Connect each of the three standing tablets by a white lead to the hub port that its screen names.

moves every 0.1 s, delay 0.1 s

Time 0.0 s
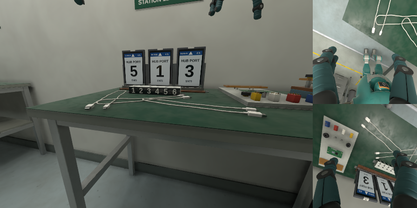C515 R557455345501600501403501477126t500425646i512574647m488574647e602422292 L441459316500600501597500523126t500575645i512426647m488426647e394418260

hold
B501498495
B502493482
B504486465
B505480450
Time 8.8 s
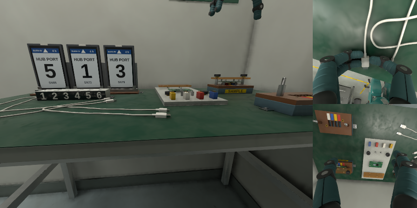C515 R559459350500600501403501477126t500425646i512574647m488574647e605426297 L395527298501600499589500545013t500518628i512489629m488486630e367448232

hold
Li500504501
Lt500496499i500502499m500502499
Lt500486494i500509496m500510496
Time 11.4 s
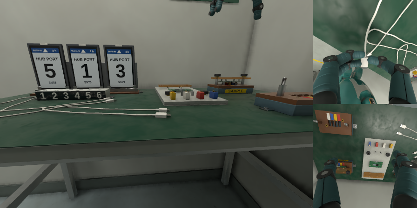C515 R559459350500600501403501477126t500425646i512574647m488574647e605426296 L395510302537593505551475582008t500514629i512493630m488486631e367448225

L499495508493477481500
L499495509492477481500
L499495509491478480500
L499496510491479479500
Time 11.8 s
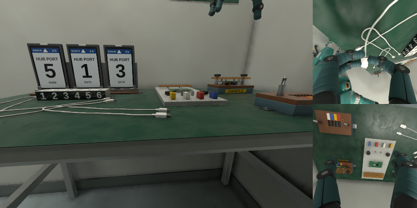C515 R559459350500600501403501477126t500425646i512574647m488574647e605426296 L395507306559580512512476596008t500514629i512493630m488486631e366449225

L499496510491479479500e500501502
L500496510490480480500
L500496511489480479500
L500498510488481478500
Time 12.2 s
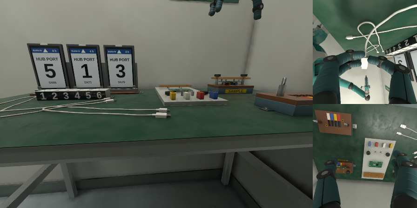C515 R559459350500600501403501477126t500425646i512574647m488574647e605426296 L395504310576561523476492597008t500514629i512493630m488486631e366450226

L500498511488481478500
L500498511488482478500
L500498511488483477500
L501498512488484477500
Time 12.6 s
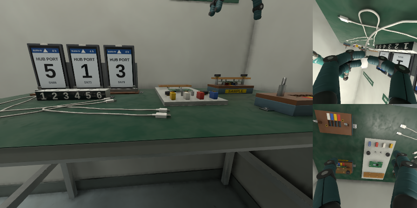C515 R559459350500600501403501477126t500425646i512574647m488574647e605426296 L395503315584540537453522585008t500514629i512493630m488486631e366453227

L501498512487484477500
L501498512487485476500
L501498512487485475500
L501499512487486475500
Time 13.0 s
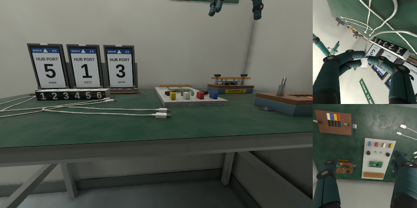C515 R559459350500600501403501477126t500425646i512574647m488574647e605426296 L396502321584518551448554566008t500514629i512493630m488486631e365455228

L501499512487487475500
L501500513487488475500e501502506
L502499513487489474500e501502507
L502499513488489474500
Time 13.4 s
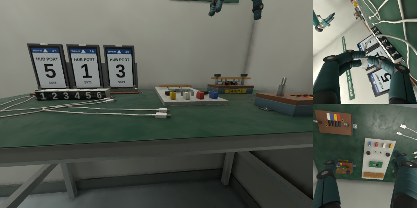C515 R559459350501600501403501477126t500425646i512574647m488574647e605426296 L396501327576499565464583543008t500514629i512493630m488486631e365457230

L501500512487489474500
L501500513487490474500
L501500513488490474500
L502500513488491473500
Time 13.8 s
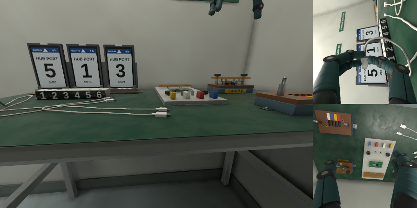C515 R559458350501600501403501477126t500425646i512574647m488574647e605426296 L396500333560485579499598520008t500514629i512493630m488486631e365459232

L502500513488491473500
L501500514489492473500
L501500514489492472500
L501500515489492472500
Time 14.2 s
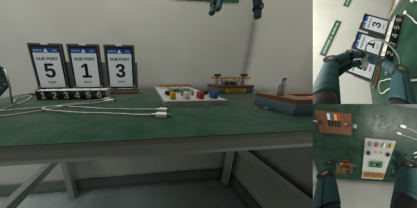C515 R559458350501600501403501477126t500425646i512574647m488574647e605426296 L396500339544479587533594506008t500514629i512493630m488486631e365461233

L502500516489492472500
L501502516489492472500e503499510
L501502516489492472500
L501501517490492472500
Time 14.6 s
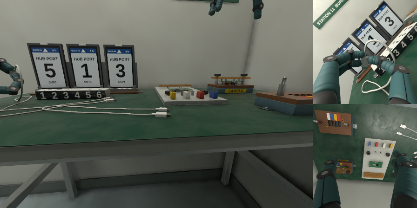C515 R559458350501600501403501477126t500425646i512574647m488574647e605426296 L396500345524480595569573498008t500514629i512493630m488486631e366462237

L500502518490492472500
L501503519490491472500
L501504520490491472500
L500505522491491472500
